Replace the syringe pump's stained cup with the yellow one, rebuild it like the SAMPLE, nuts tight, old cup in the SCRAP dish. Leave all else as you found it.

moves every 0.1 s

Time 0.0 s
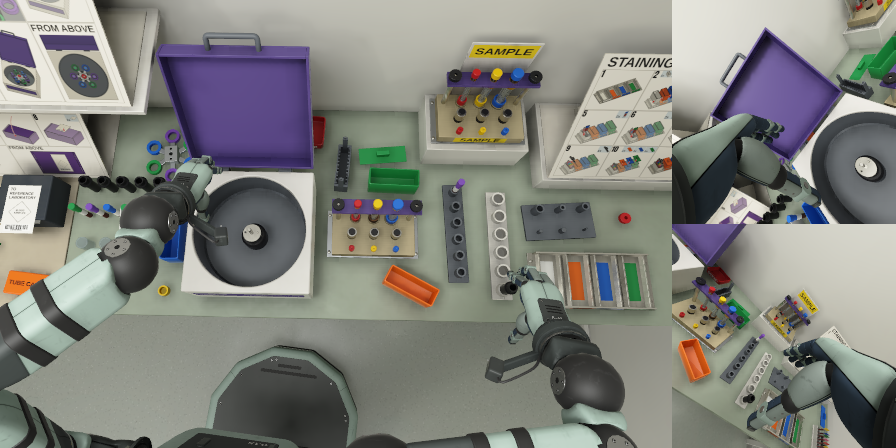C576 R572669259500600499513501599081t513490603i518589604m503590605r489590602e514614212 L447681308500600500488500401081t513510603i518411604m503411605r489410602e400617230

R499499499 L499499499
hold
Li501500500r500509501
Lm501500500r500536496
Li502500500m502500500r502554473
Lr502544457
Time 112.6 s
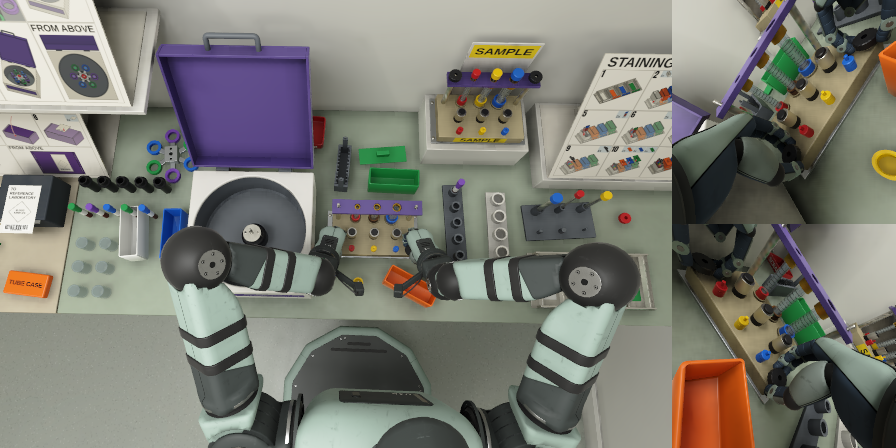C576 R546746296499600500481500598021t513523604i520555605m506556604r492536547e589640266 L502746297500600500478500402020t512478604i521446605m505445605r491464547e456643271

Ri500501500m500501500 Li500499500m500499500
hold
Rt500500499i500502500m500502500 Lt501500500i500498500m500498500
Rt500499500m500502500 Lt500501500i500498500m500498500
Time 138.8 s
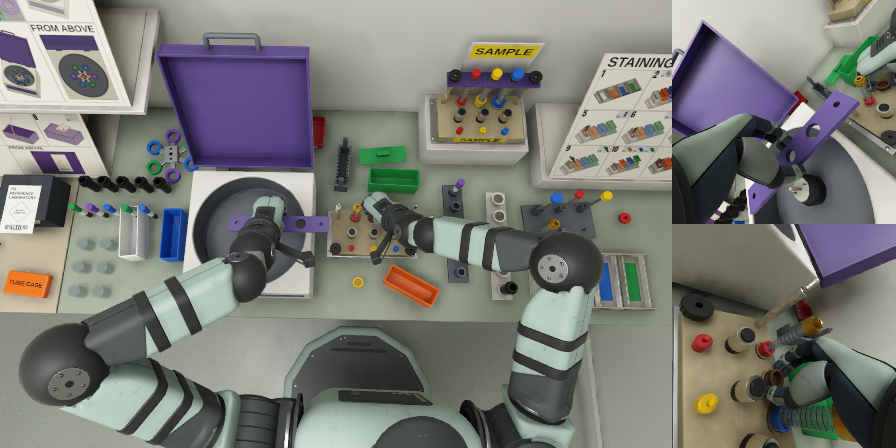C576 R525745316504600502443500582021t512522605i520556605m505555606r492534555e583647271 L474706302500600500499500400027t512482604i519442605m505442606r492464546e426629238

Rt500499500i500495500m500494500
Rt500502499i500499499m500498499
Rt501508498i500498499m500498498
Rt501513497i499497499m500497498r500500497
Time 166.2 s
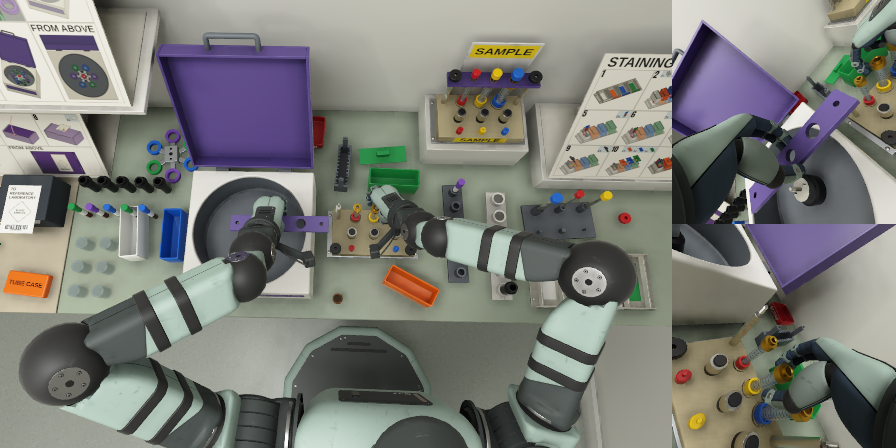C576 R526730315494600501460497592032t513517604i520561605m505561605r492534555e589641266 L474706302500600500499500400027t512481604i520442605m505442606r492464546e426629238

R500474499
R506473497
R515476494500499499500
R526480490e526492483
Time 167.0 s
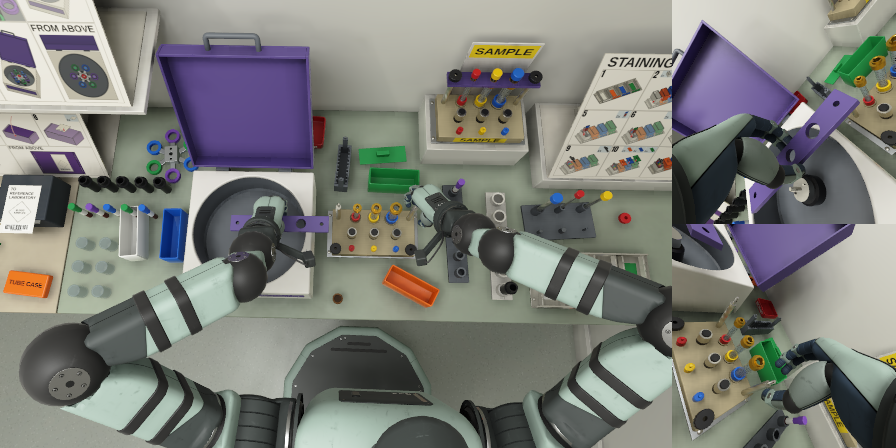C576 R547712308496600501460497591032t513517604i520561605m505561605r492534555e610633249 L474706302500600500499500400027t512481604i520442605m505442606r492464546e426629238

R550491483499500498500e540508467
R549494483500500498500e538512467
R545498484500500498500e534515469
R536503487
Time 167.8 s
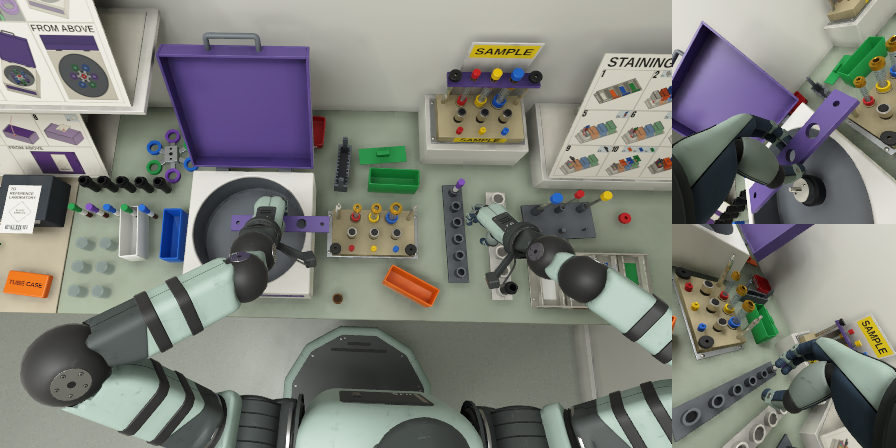C576 R575713299499600500459499591032t513517604i520561605m505561605r492534555e633642230 L474706302500600500499500400027t512481604i520442605m505442606r492464546e426629238

hold
hold
hold
L507495501
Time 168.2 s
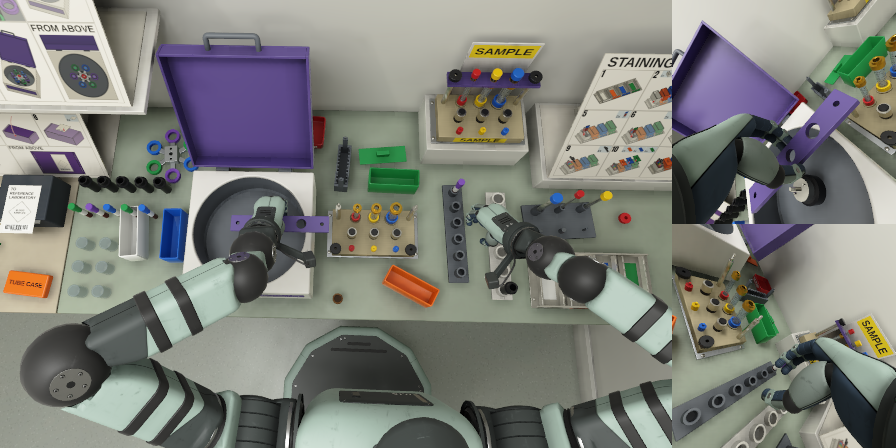C576 R575713299500600500459499591032t513517604i520561605m505561605r492534555e633642230 L475706302500600500499500400027t512481604i520442605m505442606r492464546e426629238

L515491503
L527493506
L538498509
L545503511
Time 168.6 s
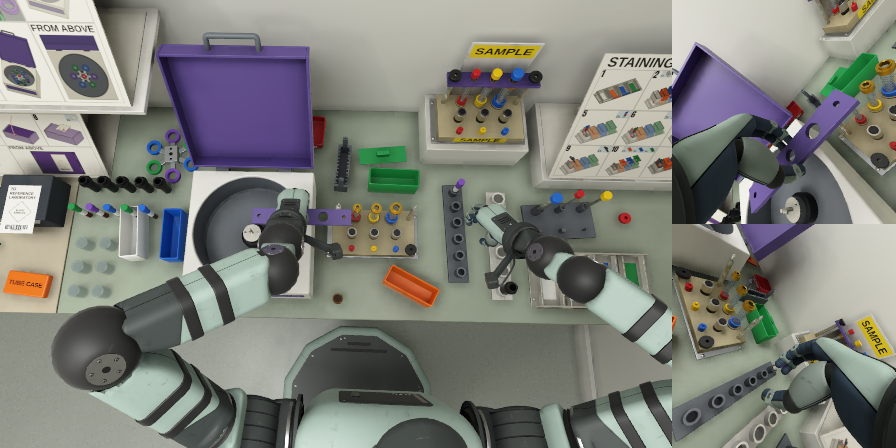C576 R575713299500600500459499591032t513517604i520561605m505561605r492534555e633642230 L488704306500600500499500400027t512481604i520442605m505442606r492464546e437625243

L546506512500501501500
L546508512
L546510511m500509496e545505524
L545512511e544509523
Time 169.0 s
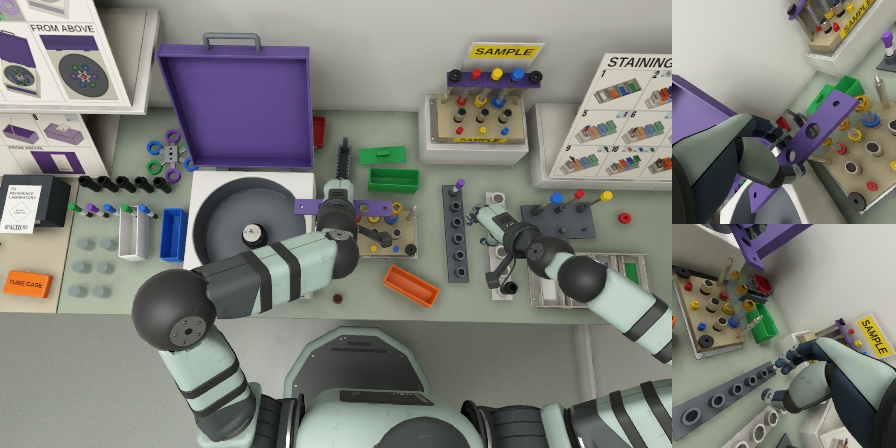C576 R575713299500600500459499591032t513517604i520561605m505561605r492534555e633642230 L508708311499600499498499400027t512481604i520442605m505442605r492464546e457624254

L543514511501501500500e543511520
L538516509
L531517507
L519515504
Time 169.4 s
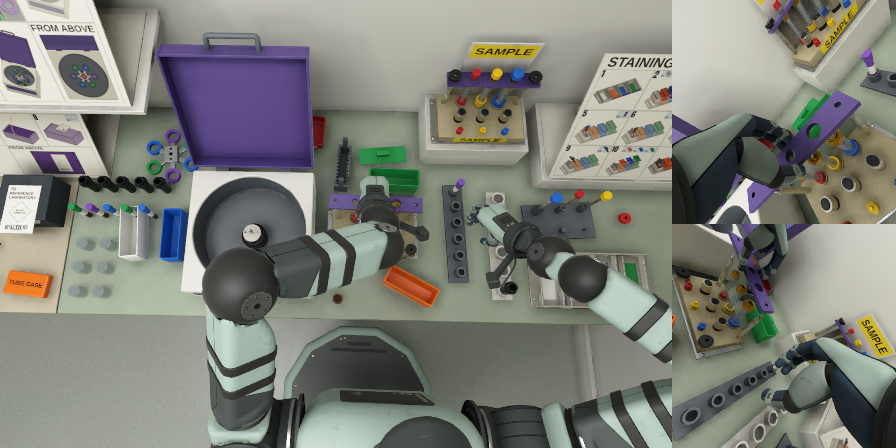C576 R576713299499600500459499591032t513517604i520561605m505561605r492534555e633642230 L524716316499600500497500400027t512481604i520442605m506442605r492464546e474629261

L508512502
L501506500
hold
hold
hold
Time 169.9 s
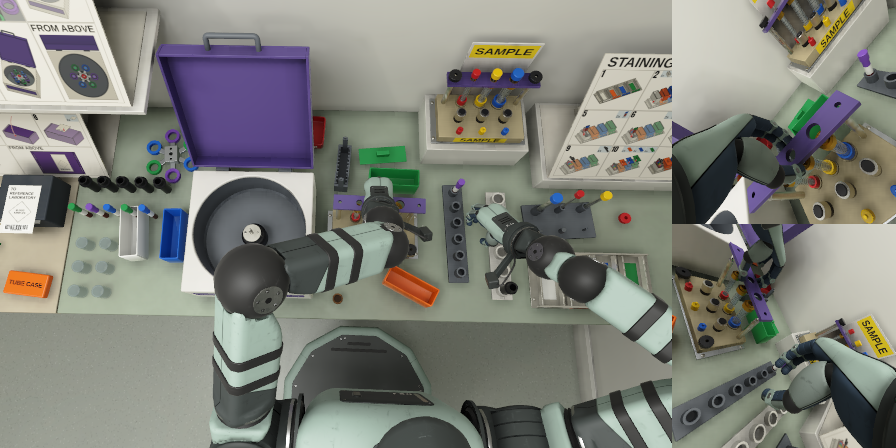C576 R575713299500600500459499591032t513517604i520561605m505561605r492534555e633642230 L525718316499600500498500400027t512481604i520442605m506442605r492464546e477631263

hold
hold
L497499499
hold
hold
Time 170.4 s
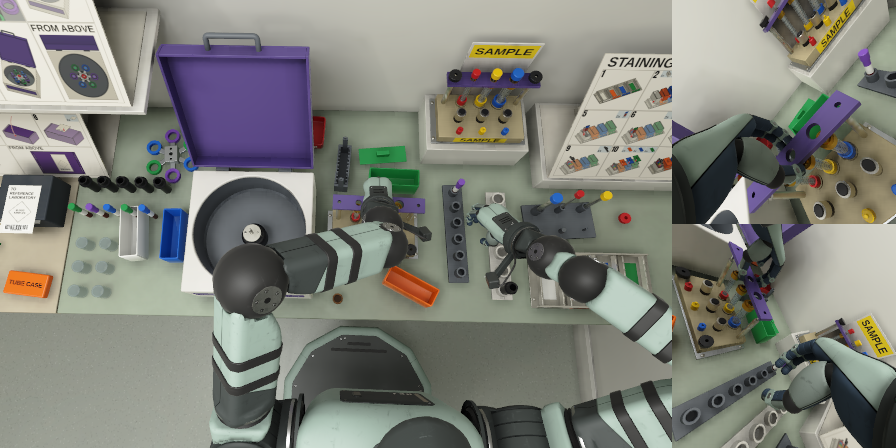C576 R575713299499600500459499591032t513517604i520561605m505561605r492534555e633642230 L525718316499600500498500400027t512481604i520442605m506442605r492464546e476631263

hold
L498499500500499500500
L498499500500498500500
L498500500500498500500
hold
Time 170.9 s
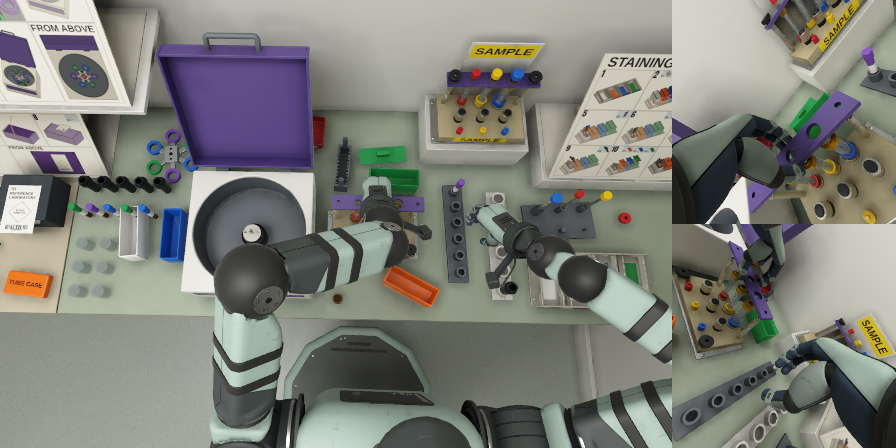C576 R575713299499600500459499591032t513517604i520561605m505561605r492534555e633642230 L525719317499600500500500400027t512481604i520442605m506442605r492464546e477631263

Lt503482495i498509498m500509497
hold
hold
L499500498
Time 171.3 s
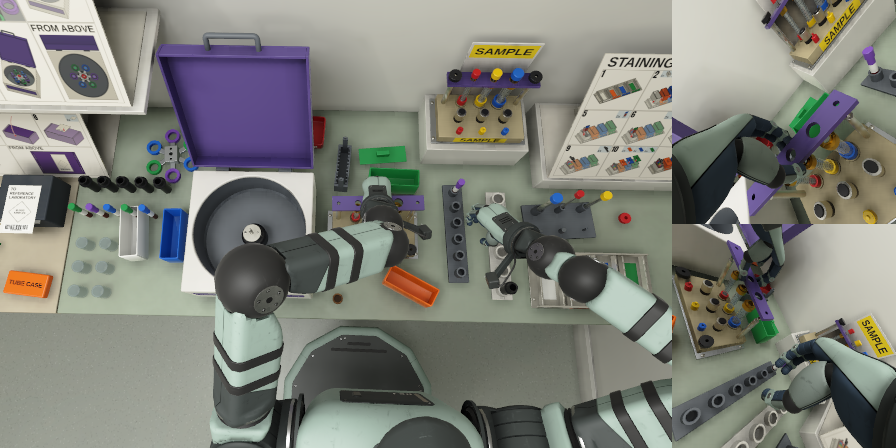C576 R575713299499600500459499591032t513517604i520561605m505561605r492534555e633642230 L525719317499600500500500400027t513481604i519442605m506442605r492464546e477631263

L499501498
L499501498
L499501499
L499501499
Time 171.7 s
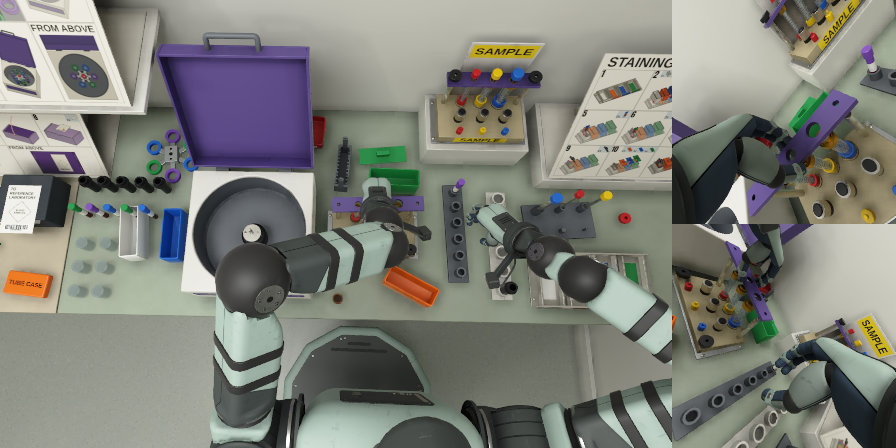C576 R575713299499600500459499591032t513517604i520561605m505561605r492534555e633642230 L525720316499600500500500400027t514481604i519442605m506442605r492464546e477632263

L499501499t500483495
L499502499
L499502499
L499503499
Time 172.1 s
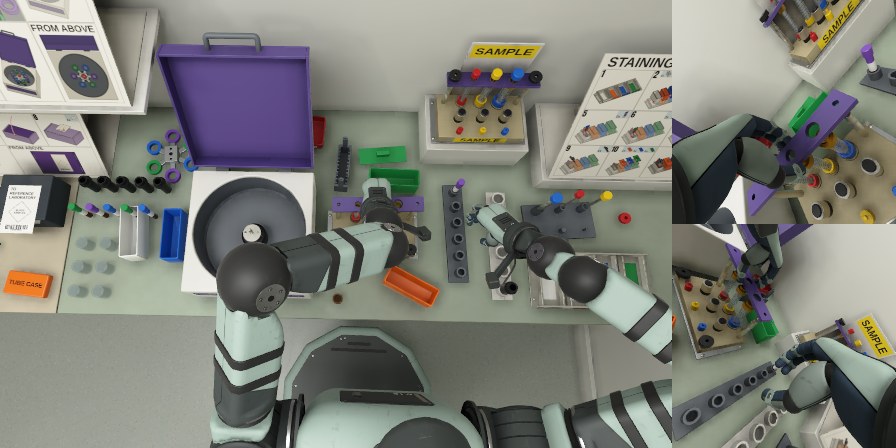C576 R575713299499600500459499591032t513517604i520561605m505561605r492534555e633642230 L525720316499600500500500400027t513481604i519442605m506442605r492464546e477632263

L499505499
hold
hold
L498501499
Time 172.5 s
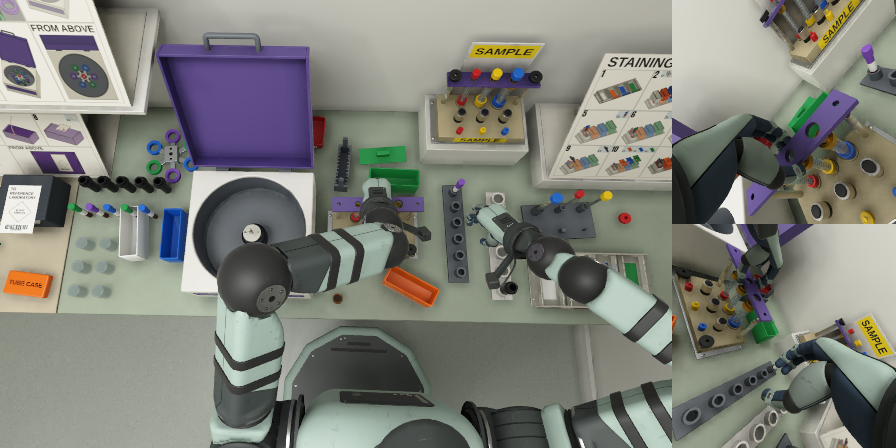C576 R575713299499600501459499591032t513517604i520561605m505561605r492534555e633642231 L525720316499600501500501400027t513482604i519442605m506442605r492464546e478632264

L498498499
L499495499
L499493499
L499494498
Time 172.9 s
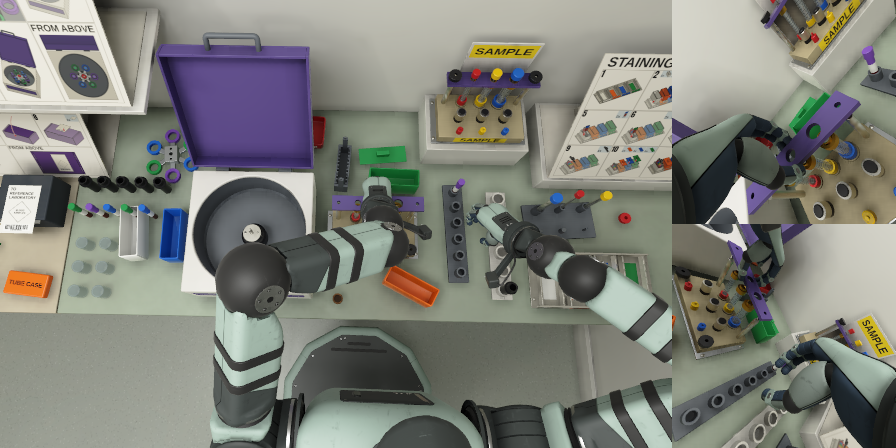C576 R575713299499600500459499591032t513517604i520561605m505561605r492534555e633642231 L525719317499600500500500400027t512482604i519442605m506442605r492464546e477631263

hold
hold
hold
hold
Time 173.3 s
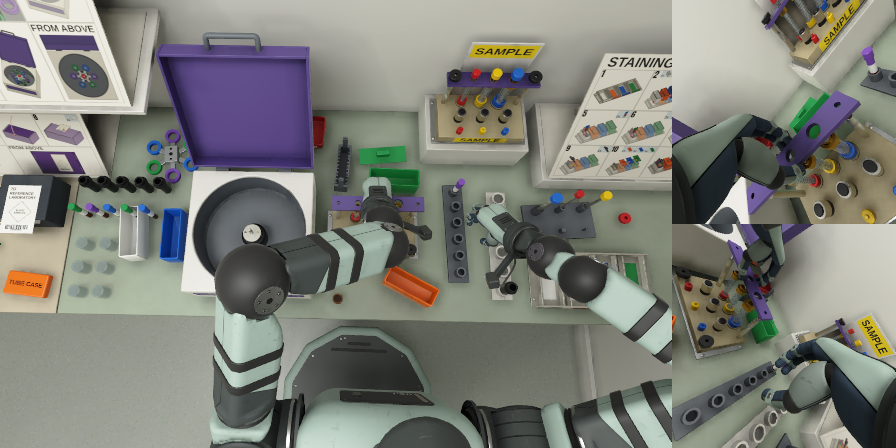C576 R575713299499600500459499591032t513517604i520561605m505561605r492534555e633642230 L525719316499600500500500400027t512482604i519442605m506442605r492464546e477631263

hold
L499500499501500500500
L498501499502500499500
L498501499
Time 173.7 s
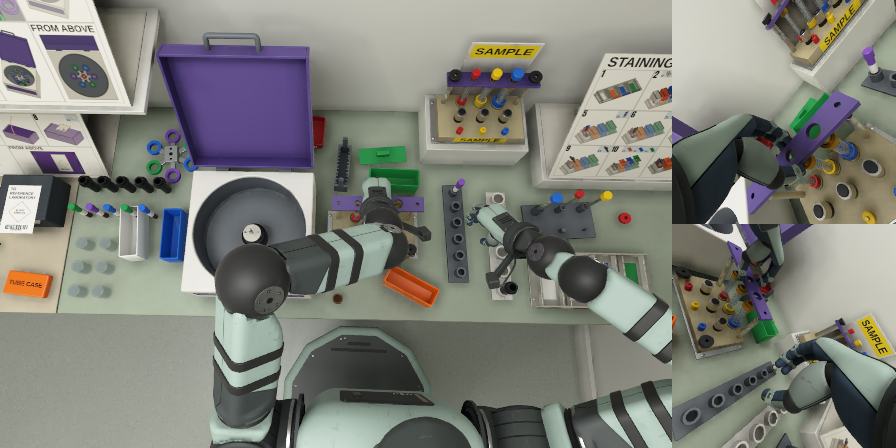C576 R575713299499600500459499591032t513517604i520561605m505561605r492534555e633642230 L525719316500600502500502400027t512482604i519442605m506442605r492464546e477631263

L499501499
L499502499i500508499
L499502499
L499502499
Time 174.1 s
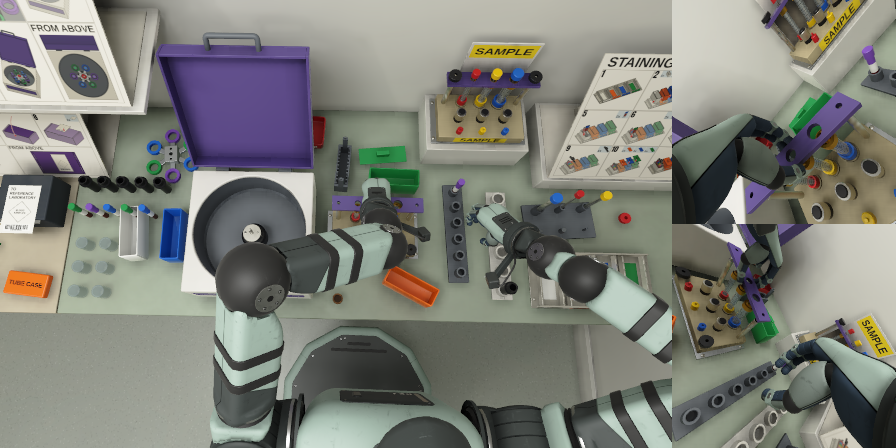C576 R575713299499600500459499591032t513517604i520561605m505561605r492534555e633642230 L525720317500600502500502400027t512481604i520442606m506442605r492464546e477632263

L499502499
L499502499
L499502499
hold
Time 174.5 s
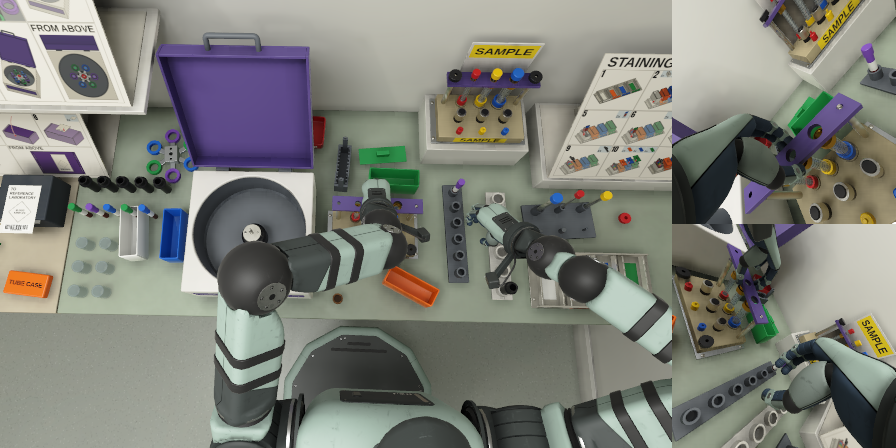C576 R575713299499600500459499591032t513517604i520561605m505561605r492534555e633642230 L525721317500600502500502400027t512481604i520442606m506442605r492464546e478632264

hold
hold
hold
L498499498
L498499498500499500500
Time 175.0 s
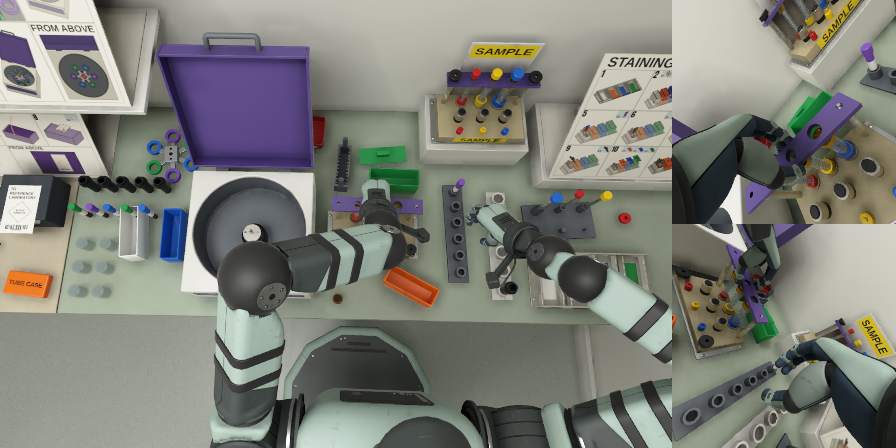C576 R575713299499600500459499591032t513517604i520561605m505561605r492534555e633642230 L524722316500600502500502400027t512481604i520442606m506442605r492464546e478632264

L499499498
L499499498500499500500
L499499499
hold
L499499499500501500500
